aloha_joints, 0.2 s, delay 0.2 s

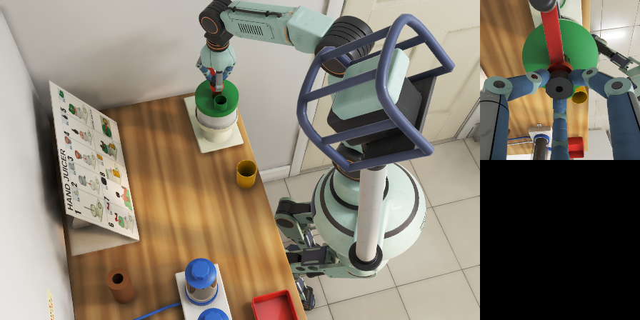R joints 18 2 103 3 65 168, 393 -127 269, 1 -1 -100, -99 13 -1, 27, tips 0 -22 146, 18 11 146, -19 10 146. Torso joints 186. Base. Camera 113 863 1570, 10 -50 -86, -97 -26 4
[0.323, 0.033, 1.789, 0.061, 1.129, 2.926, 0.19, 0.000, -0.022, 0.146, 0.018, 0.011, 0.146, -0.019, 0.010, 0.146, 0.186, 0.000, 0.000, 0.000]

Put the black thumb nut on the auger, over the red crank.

[0.324, 0.032, 1.790, 0.064, 1.130, 2.732, 0.24, 0.000, -0.025, 0.146, 0.021, 0.012, 0.146, -0.022, 0.013, 0.146, 0.186, 0.000, 0.000, 0.000]
